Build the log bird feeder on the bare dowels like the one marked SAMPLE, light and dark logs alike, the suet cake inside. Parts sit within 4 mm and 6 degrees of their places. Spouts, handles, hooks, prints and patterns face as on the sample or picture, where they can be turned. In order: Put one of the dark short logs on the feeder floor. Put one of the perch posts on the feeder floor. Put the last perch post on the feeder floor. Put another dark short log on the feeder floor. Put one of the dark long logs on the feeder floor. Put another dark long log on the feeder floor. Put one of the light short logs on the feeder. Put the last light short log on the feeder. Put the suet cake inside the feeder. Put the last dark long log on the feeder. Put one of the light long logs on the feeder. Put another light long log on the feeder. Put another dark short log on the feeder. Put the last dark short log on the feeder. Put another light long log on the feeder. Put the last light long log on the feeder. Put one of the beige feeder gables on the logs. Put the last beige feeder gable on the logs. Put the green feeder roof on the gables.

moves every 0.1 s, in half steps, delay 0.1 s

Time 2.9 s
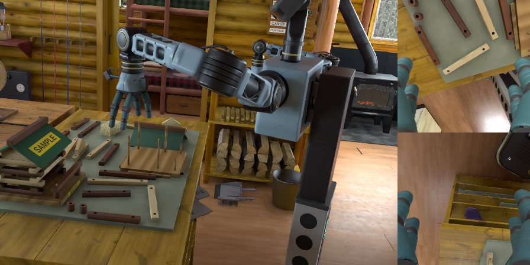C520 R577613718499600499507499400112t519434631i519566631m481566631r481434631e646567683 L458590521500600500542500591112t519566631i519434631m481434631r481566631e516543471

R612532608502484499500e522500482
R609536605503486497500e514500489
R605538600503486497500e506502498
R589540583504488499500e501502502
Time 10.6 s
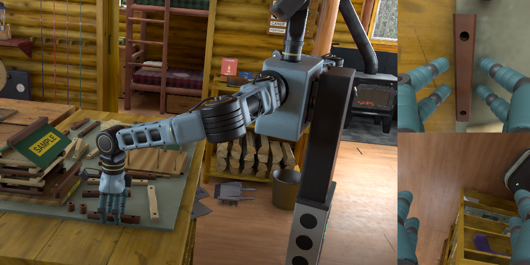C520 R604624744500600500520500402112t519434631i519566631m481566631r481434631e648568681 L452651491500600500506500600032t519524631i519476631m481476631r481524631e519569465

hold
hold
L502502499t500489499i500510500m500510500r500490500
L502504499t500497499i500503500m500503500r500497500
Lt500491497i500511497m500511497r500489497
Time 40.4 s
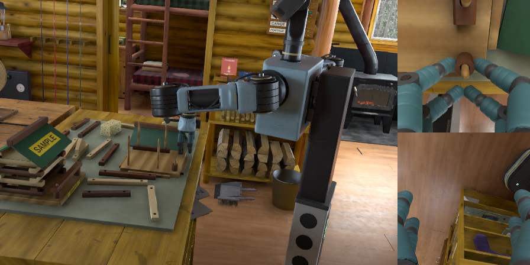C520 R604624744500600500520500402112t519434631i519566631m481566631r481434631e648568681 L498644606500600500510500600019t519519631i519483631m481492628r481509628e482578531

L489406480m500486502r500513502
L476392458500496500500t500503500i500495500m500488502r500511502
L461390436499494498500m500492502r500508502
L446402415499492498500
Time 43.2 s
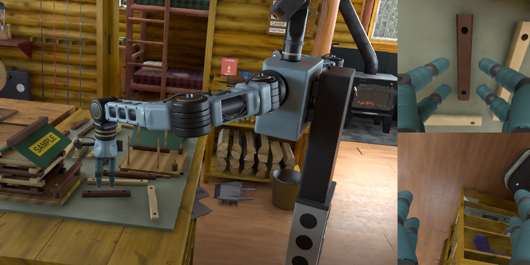C520 R604624744500600500520500402112t519434631i519566631m481566631r481434631e648568681 L440640522500600500483500599032t519524631i519476631m481476631r481524631e501572478

hold
hold
L502512499501500502500i500501500m500501500r500499500
L502526499i500500501m500499500r500501500
L502546499r500501500e492502506
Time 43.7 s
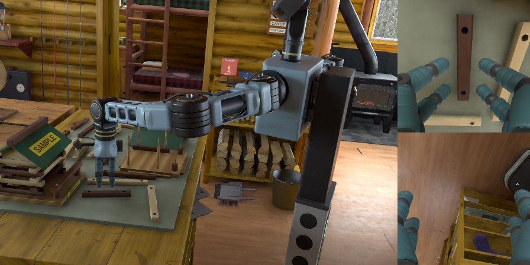C520 R604624744500600500520500402112t519434631i519566631m481566631r481434631e648568681 L440642522500600500483500598032t519524631i519476631m481476631r481524631e501572478

L502558499m500499500e492506509
L502554499
L502542499i500500499
hold
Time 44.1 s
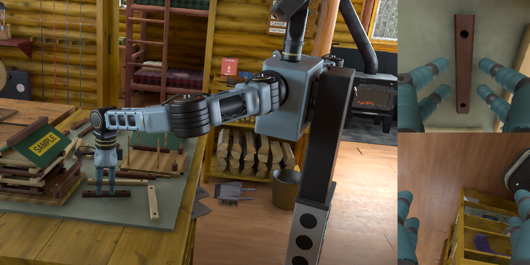C520 R604624744500600500520500402112t519434631i519566631m481566631r481434631e648568681 L440649523500600500483500598032t519524631i519476632m481476631r481525631e500573479

L502512499r500499500
L502504499
hold
hold
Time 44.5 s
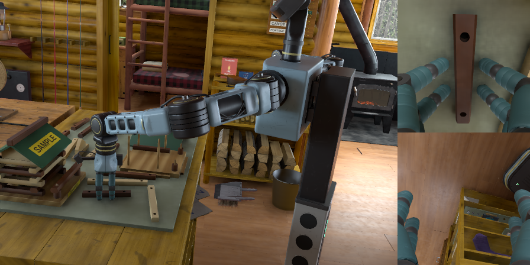C520 R604624744500600500520500402112t519434631i519566631m481566631r481434631e648568681 L440651523500600500483500598032t519524631i519476631m481475631r481524631e499574480

Lt500495500i500505500m500505500r500494500
L502504499t500489500i500511500m500511500r500489500
Lm500511500r500489500
L502504496t500497499i500506499m500506499r500491498
Lt500493497i500513495m500512495r500482494
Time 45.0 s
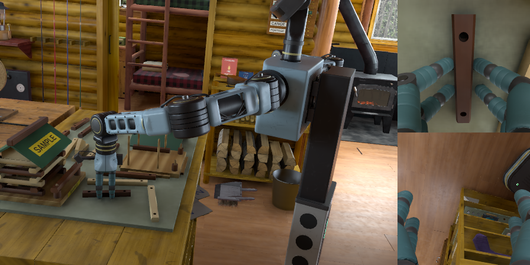C520 R604624744500600500520500402112t519434631i519566631m481566631r481434631e648568681 L440651523500600501483499598018t519517631i519482631m481483631r481521632e499574480

L502504493t500486493i500522489m500519490r500476489
L502492496m500519491
L503478497
L506452511500502500500i500520491r500479491
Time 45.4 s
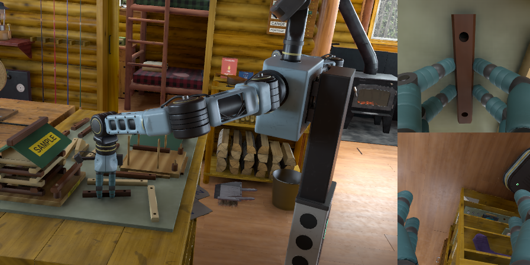C520 R604624744500600500520500402112t519434631i519566631m481566631r481434631e648568681 L440651523500600501483499598016t519516630i519484630m481485630r481517630e500573479

L513430528500506500500
L524414555500510500500
L533406579500512500500
L543408597500516500500
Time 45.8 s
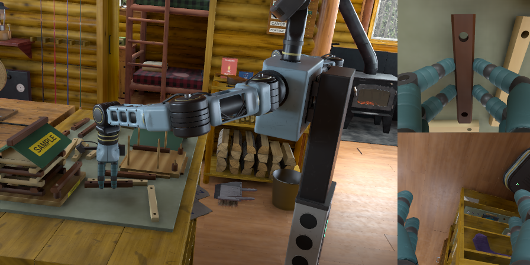C520 R604624744500600500520500402112t519434631i519566631m481566631r481434631e648568681 L442640528500600501486499599016t519516630i519484630m481485630r481517630e500571479

L546410607500516500500
L549416610500518500500
L550420614500518500500
L551424616502518499500e456480557
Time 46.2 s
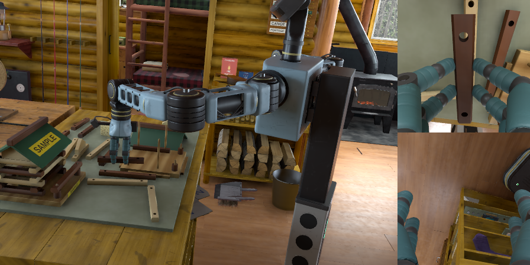C520 R604624744500600500520500402112t519434631i519566631m481566631r481434631e648568681 L449627544499600500495500600016t519516630i519484630m481485630r481517630e495569484

Re501496502 L552430617502520499500e455476565
L551442613500518497500
L547456604499518498500
L536482579
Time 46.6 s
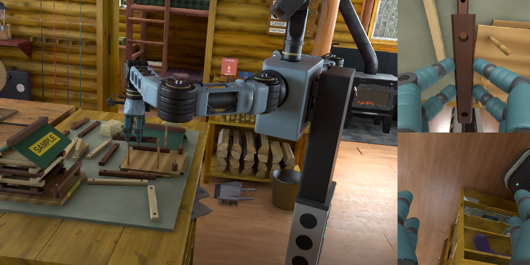C520 R604624744500600500520500402112t519434631i519566631m481566631r481434631e648568681 L457616563500600500505500600016t519516630i519484630m481485630r481517630e489566494

L523504551502508499500
hold
L506510508503502500500
hold
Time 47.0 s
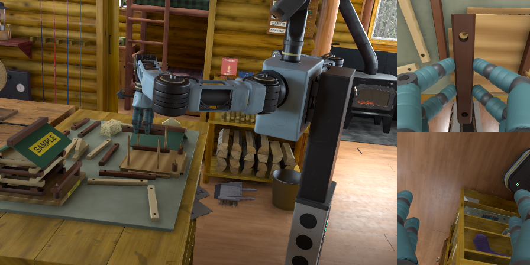C520 R604624744500600500520500402112t519434631i519566631m481566631r481434631e648568681 L461616571500600500509500600016t519516630i519484630m481485630r481517630e486566499

hold
hold
hold
hold
L501502494
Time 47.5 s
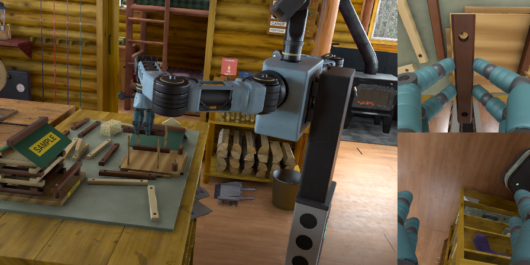C520 R604624744500600500520500402112t519434631i519566631m481566631r481434631e648568681 L461616572500600501509499600016t519516630i519484630m481485630r481517630e486566499

L501506494500502500500
L499510493499504498500
L499514493
L501514494
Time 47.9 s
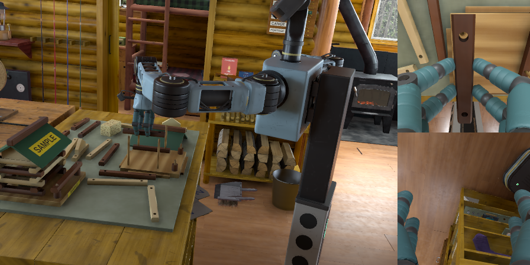C520 R604624744500600500520500402112t519434631i519566631m481566631r481434631e648568681 L461617571500600500511500599016t519516630i519484630m481485630r481517630e486566499

L502516496
L500516497
L500516497
hold
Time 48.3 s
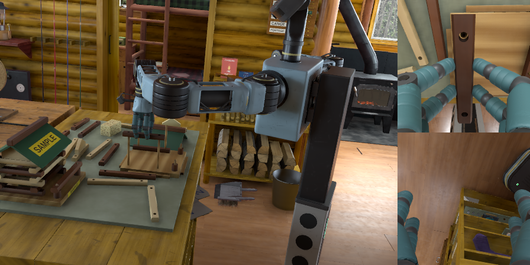C520 R604624744500600500520500402112t519434631i519566631m481566631r481434631e648568681 L461620571500600500511500599016t519516630i519484630m481485630r481517630e487567498

hold
Li500521490
hold
hold
L502514496
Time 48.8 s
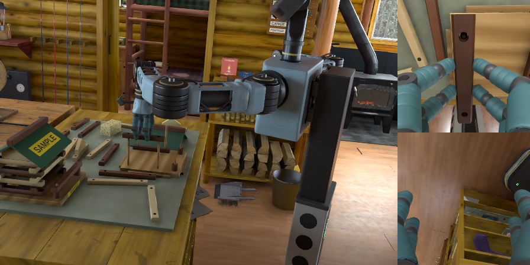C520 R604624744500600500520500402112t519434631i519566631m481566631r481434631e648568681 L461621571500600500511500599016t519516630i519484630m481485630r481517630e487568498

L502532496
L502558496
L500578497
L500590497
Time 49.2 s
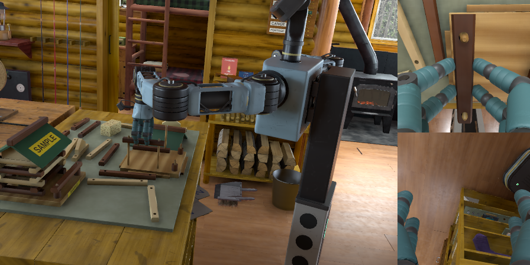C520 R604624744500600500520500402112t519434631i519566631m481566631r481434631e648568681 L461628571501600500511500599016t519516630i519484630m481485630r481517630e487570499

L502594499
L503590497
L502578496
L502558496
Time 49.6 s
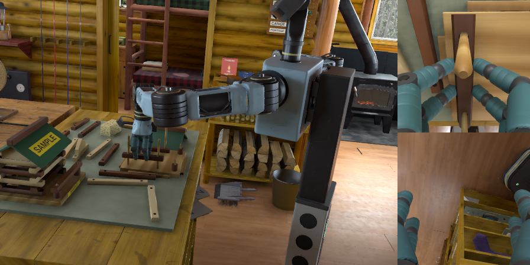C520 R604624744500600500520500402112t519434631i519566631m481566631r481434631e648568681 L461642571501600500511500599016t519516630i519484630m481485630r481517630e487575500

L502538496
L500520497
hold
hold
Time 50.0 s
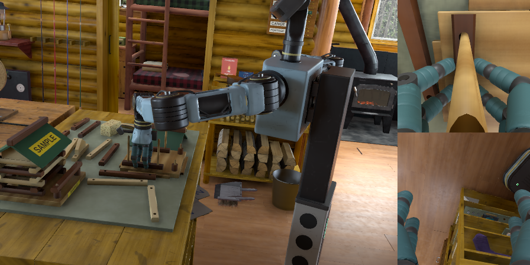C520 R604624744500600500520500402112t519434631i519566631m481566631r481434631e648568681 L461647571500600500511500599016t519516630i519484630m481485630r481517630e487577500

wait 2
L500500497t500493498i500511496m500510497r500490497
L500496497t500501500i500501500m500501500r500501500
L500484497t500502500i500498500m500498500r500502500
L502464499t500504500i500496500m500496500r500504500
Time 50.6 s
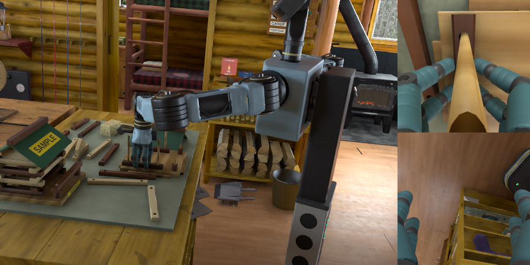C520 R604624744500600500520500402112t519434631i519566631m481566631r481434631e648568681 L461646571500600500511500599019t519518630i519483630m481483630r481519631e487577500

L500428500500498500500i500496500e497468497
L496396501500494500500t500503500i500496500m500495500r500503500
L488376505500482500500t500503500i500496500m500496500r500503500
L479370509500470500500t500503501m500496500
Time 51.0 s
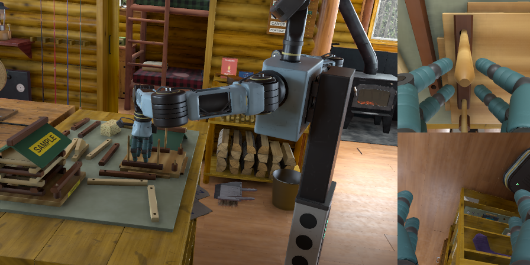C520 R604624744500600500520500402112t519434631i519566631m481566631r481434631e648568681 L460636571500600500509500600026t519521630i519479630m481479630r481522631e486572499

L470386514500460500500
L464410516500454500500i500499501m500498501
L461436519500450500500
L461458519500448500500
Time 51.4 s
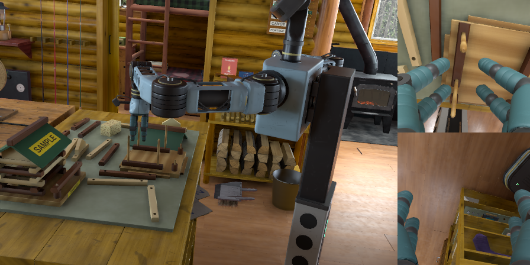C520 R604624744500600500520500402112t519434631i519566631m481566631r481434631e648568681 L456619573500600500488500599031t519524631i519476631m481476631r481524631e485567503

L461474519500448500500
L461486519500448500500
L461494519500448500500
L460502520501448502500
